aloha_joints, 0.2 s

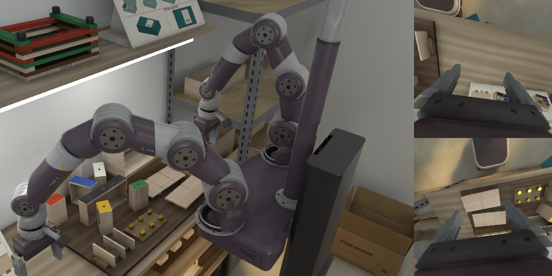R joints -11 4 18 128 0 30 12, 323 -135 278, 0 0 -100, 0 100 0, 94. L joints 43 43 17 81 0 39 -43, 399 504 182, 0 0 -100, 0 100 0, 94. Torso joints 824. Base. Camera -312 916 1042, 44 -74 -51, -83 -55 8
[0.749, 0.747, 0.298, 1.408, 0.000, 0.689, -0.749, 1.00, -0.200, 0.074, 0.313, 2.240, -0.002, 0.515, 0.201, 1.00, 0.824, 0.000, 0.000, 0.000]

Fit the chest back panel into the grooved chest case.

[0.750, 0.742, 0.297, 1.413, 0.000, 0.691, -0.750, 1.00, -0.199, 0.069, 0.310, 2.242, -0.002, 0.521, 0.201, 1.00, 0.801, 0.000, 0.000, 0.000]
